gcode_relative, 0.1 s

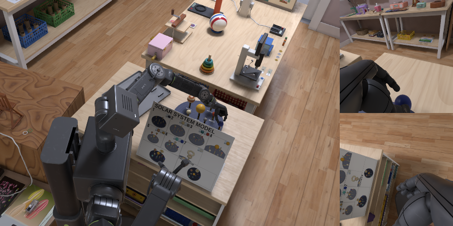R 270 -84 458, -30 83 -47, 54 -26 -80, 81, tips 13 -10 103, 18 89 104, 3 90 105, -11 90 102, -24 88 86. L 569 510 91, 22 -43 -87, -90 -44 0, 15, tips 13 -20 104, 12 -59 105, 6 -37 62, -8 -33 55, -18 -33 50. Base. Camera 207 -700 1444, 5 67 -74, 99 4 10

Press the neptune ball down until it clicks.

T2 G91 G1 X0.0 Y0.0 Z0.0 A0.0 B0.0 C0.0 S9.0
T2 M100 (thumb) 0.0 -1.2 0.0
T2 M100 (index) 0.0 1.1 0.0
